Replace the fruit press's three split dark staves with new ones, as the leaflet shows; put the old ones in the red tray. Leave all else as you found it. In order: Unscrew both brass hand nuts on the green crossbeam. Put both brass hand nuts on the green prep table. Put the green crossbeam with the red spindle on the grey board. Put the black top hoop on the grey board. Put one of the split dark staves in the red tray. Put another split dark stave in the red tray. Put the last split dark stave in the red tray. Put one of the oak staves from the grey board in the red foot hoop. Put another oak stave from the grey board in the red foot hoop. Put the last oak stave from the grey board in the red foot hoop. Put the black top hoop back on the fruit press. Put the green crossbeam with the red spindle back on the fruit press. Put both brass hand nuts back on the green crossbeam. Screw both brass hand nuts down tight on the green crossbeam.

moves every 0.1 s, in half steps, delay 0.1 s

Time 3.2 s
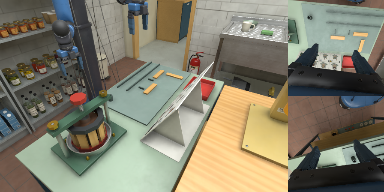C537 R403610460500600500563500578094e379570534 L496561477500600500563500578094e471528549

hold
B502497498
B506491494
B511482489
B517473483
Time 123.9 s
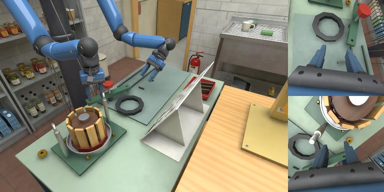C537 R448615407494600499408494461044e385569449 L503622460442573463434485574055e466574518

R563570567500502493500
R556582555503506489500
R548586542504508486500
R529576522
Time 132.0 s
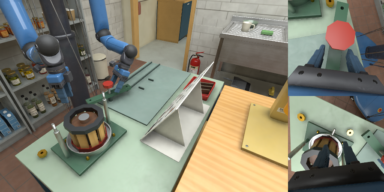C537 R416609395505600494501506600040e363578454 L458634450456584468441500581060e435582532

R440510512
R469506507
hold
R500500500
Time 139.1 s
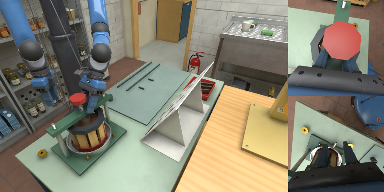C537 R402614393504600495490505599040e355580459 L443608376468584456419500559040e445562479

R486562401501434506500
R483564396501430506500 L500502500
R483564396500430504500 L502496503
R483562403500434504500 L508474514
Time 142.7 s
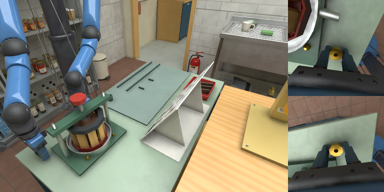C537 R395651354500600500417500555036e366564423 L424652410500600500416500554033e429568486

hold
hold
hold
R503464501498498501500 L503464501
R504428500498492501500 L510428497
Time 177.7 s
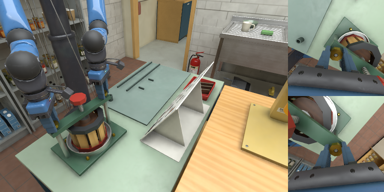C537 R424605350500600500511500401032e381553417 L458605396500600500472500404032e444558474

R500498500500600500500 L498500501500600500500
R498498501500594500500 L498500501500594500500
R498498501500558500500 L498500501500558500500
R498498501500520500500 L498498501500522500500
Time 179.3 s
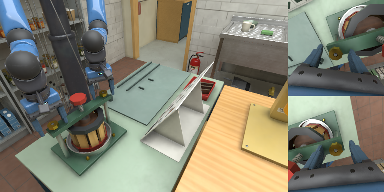C537 R424605350500600500433500426070e381552417 L458605396500600500410500457070e444558474

R488448507498500501523 L498448513499500498523
R470448516491500496500 L494446534489500497500
R448458526483498491500 L490458554477500497500
R432464535480498489500 L489466572471500494500
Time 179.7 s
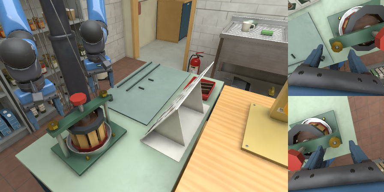C537 R421596352501600497433498426070e379556420 L458596399501600496410499457070e443561477

R421466539477500488500 L486466587468500493500
R425472537478500490500 L488470582471500494500
R438478529482500492500 L491478563476500495500
R463488517490500494500 L495488538487500498500
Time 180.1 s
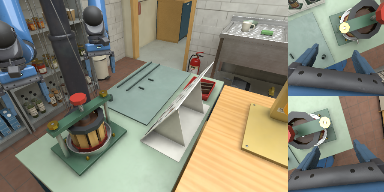C537 R406588360510597479433492426093e366570433 L455588416505596473410493458093e440574499

R486498504 L499498514
R499502498500500500500 L503502501500500500500
hold
hold
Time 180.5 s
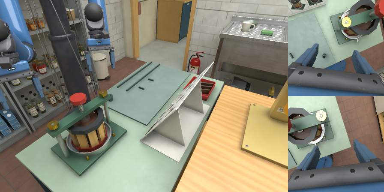C537 R401587362513596475433490427093e362573437 L454587422506594467409491459093e438577506

L498498501
hold
hold
hold
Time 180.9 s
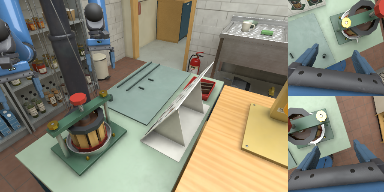C537 R401587362513596475433490427093e363573437 L454587421506594467409491459093e438577505

hold
hold
R498498501
hold
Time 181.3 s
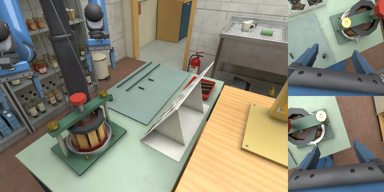C537 R401587362513596475433490427093e363573437 L455587421506594467409491459093e438577505

hold
hold
hold
hold
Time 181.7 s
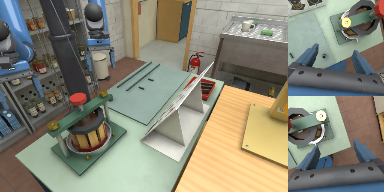C537 R401586362513596475433490427093e362573437 L454587421506594467409491459093e438577505

hold
hold
hold
hold
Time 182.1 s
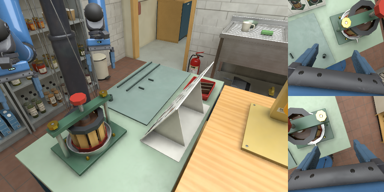C537 R401587362513596475433490427093e362573437 L454587421506594467409491459093e438577505

hold
hold
hold
hold
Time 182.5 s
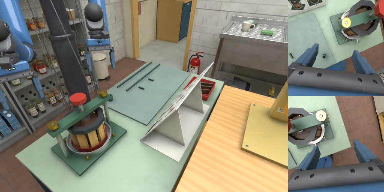C537 R401587362513596475433490427093e362573437 L454587421506594467409491459093e438577505

done
